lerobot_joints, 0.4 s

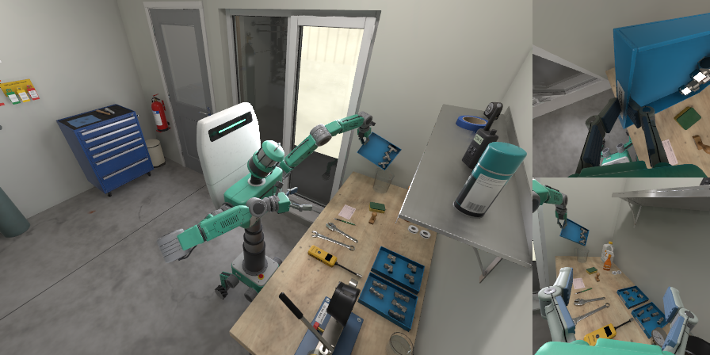R joints 157 60 64 128 102 15 29, 403 -123 1356, 56 83 -7, 83 -55 6, 116. L joints 147 10 -70 66 23 -70 16, 395 764 1245, 8 39 -92, 99 -16 2, 4. Torso joints 265. Base. Camera 743 -861 2036, -48 66 -58, 81 59 0
{"right_j1.pos": 157.0, "right_j2.pos": 60.0, "right_j3.pos": 64.1, "right_j4.pos": 128.0, "right_j5.pos": 102.3, "right_j6.pos": 14.7, "right_j7.pos": 28.7, "right_grip.pos": 100, "left_j1.pos": 146.6, "left_j2.pos": 9.6, "left_j3.pos": -69.7, "left_j4.pos": 65.9, "left_j5.pos": 22.8, "left_j6.pos": -69.5, "left_j7.pos": 15.7, "left_grip.pos": 3, "t1.pos": 264.7, "forward.pos": 0.0, "left.pos": 0.0, "turn_left.pos": 0.0}

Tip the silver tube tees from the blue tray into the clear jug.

{"right_j1.pos": 157.1, "right_j2.pos": 60.1, "right_j3.pos": 64.1, "right_j4.pos": 128.2, "right_j5.pos": 102.3, "right_j6.pos": 14.7, "right_j7.pos": 28.7, "right_grip.pos": 100, "left_j1.pos": 140.5, "left_j2.pos": 8.9, "left_j3.pos": -70.2, "left_j4.pos": 72.2, "left_j5.pos": 23.7, "left_j6.pos": -47.3, "left_j7.pos": 16.2, "left_grip.pos": 0, "t1.pos": 265.0, "forward.pos": 0.0, "left.pos": 0.1, "turn_left.pos": 0.0}
